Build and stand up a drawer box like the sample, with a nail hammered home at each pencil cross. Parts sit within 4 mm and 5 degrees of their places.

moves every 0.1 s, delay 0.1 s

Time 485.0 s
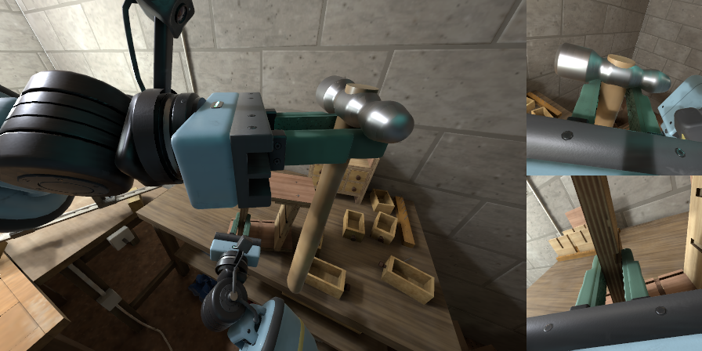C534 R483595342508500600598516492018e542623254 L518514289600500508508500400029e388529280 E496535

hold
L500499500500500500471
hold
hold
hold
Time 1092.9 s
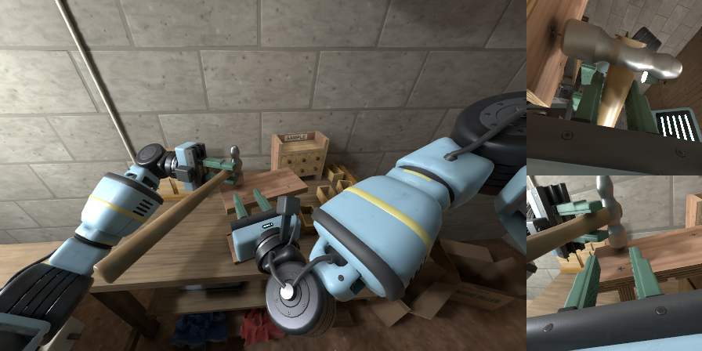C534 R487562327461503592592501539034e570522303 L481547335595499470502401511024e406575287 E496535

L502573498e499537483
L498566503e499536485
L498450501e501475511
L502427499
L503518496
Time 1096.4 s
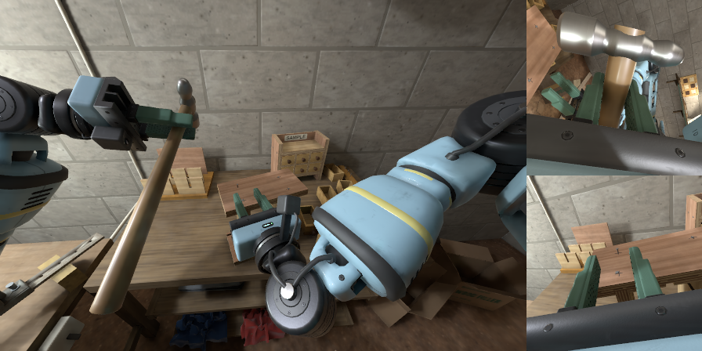C534 R487562327461503592592501539034e570522303 L466526324596519521527423443024e380572272 E496535

L489489492517492503500
L488489492516492503500
L488489492516492502500e486496485
L488488492516491502500
L488488492516491503500
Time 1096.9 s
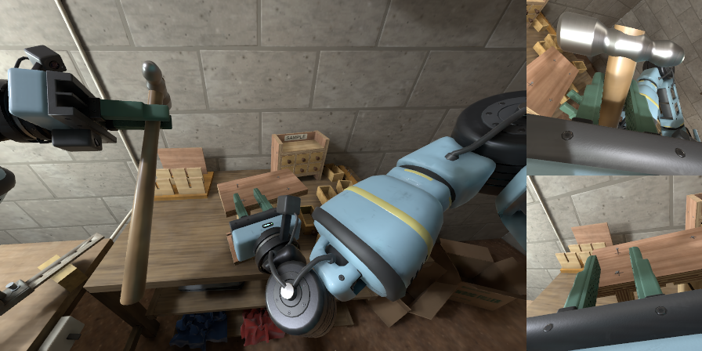C534 R487562327461503592592501539034e570523303 L460520320591514540541445427024e372571264 E496535

L489488492516492503500
L489489492517492503500
L488488491517491503500
L488488491516491502500
L489487491516492502500
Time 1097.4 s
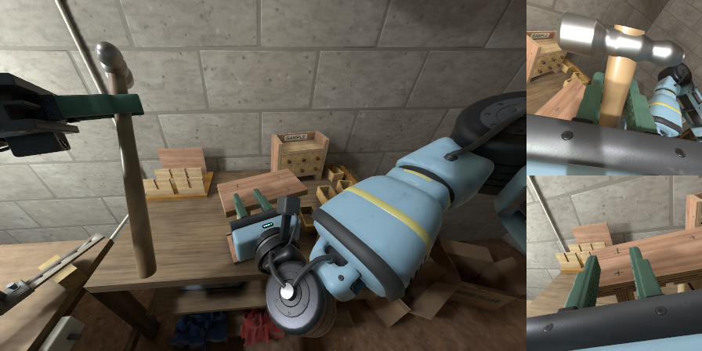C534 R487562327461503592592501539034e570523303 L453514316582503558556472422024e366570256 E496535

L489488492516492503500
L489489492515493503500
L491490492512494502500
L493492494510495501500
L495494496508496501500
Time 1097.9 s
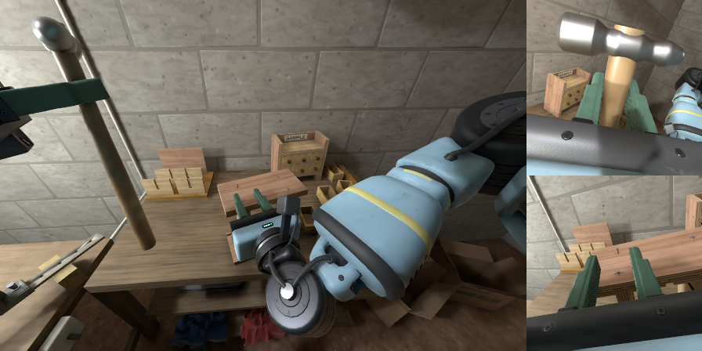C534 R487562327461503592592501539034e570523303 L448508312574490567567496426024e363571249 E496535

L497497498
L499498499501499500500
hold
L501499500
L501499500500500500510
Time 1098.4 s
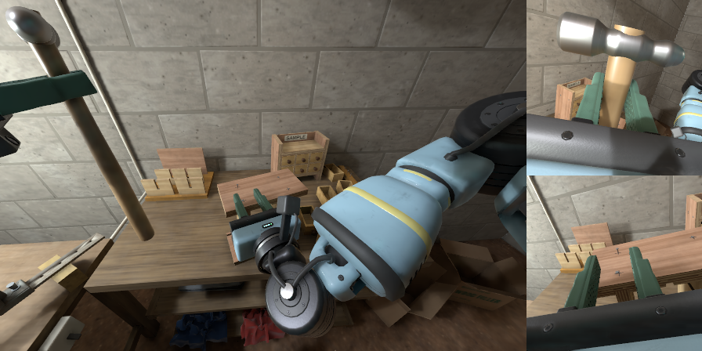C534 R487562327461503592592501539034e570523303 L447507311572487569569500428024e362571248 E496535

L500499500500500500505
hold
hold
hold
hold
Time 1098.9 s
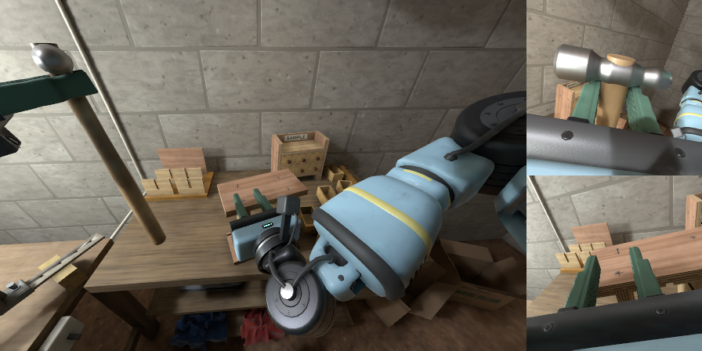C534 R487562327461503592592501539034e569523303 L447507311572487569569500428029e362571248 E496535

L500499500500500501500
L501501500496500505500
L501503500492500509500
L500501500493500507500
hold
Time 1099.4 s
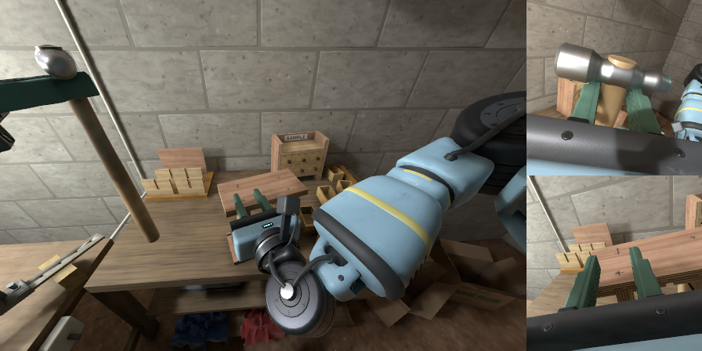C534 R487562327461503592592501539034e569523303 L447508311572499569569500428029e361565249 E496535

hold
hold
L500499499501500500471
hold
hold
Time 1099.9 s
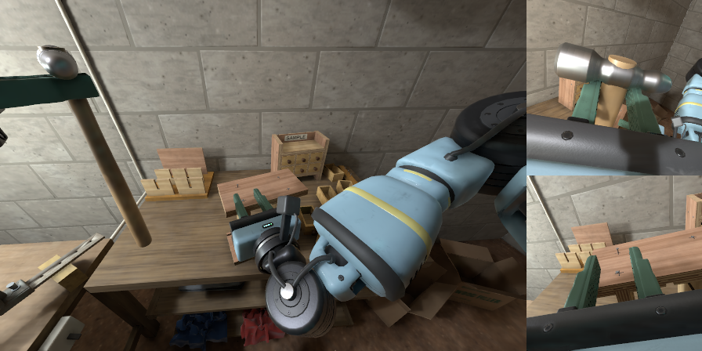C534 R487562327461503592592501539034e569523303 L447508311572500569569500428025e361565249 E496535

hold
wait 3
L503502502497502499500
L506505504493503499500
L509507507489505498500
L511509508487506497500
